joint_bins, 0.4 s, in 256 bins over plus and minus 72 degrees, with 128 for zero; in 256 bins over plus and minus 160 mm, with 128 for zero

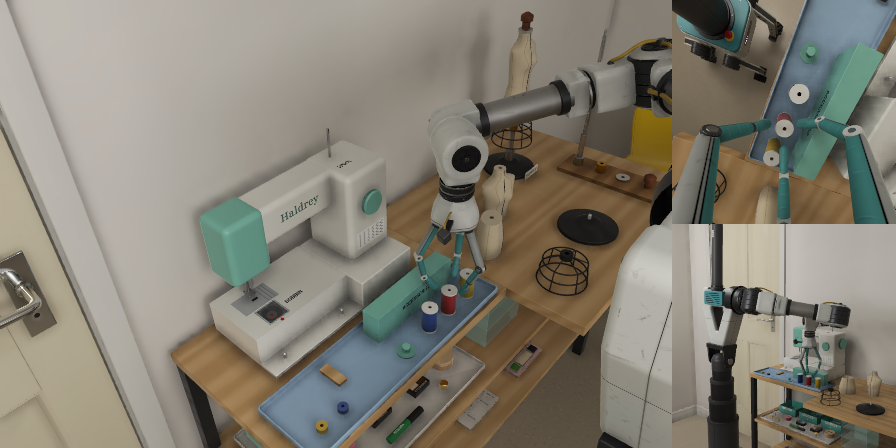R joints 77 61 -91 112 -102 80 -120, 430 -233 819, 0 0 -100, 99 -15 0, 45, tips 0 -29 200, 25 15 199, -25 15 200. Torso joints 350. Base. Camera -27 497 1592, 58 -56 -59, -72 -69 -6

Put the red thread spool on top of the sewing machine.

125 127 127 126 125 125 128 66 128 128 128 128 128 128 128 128 128 128 128 128 128
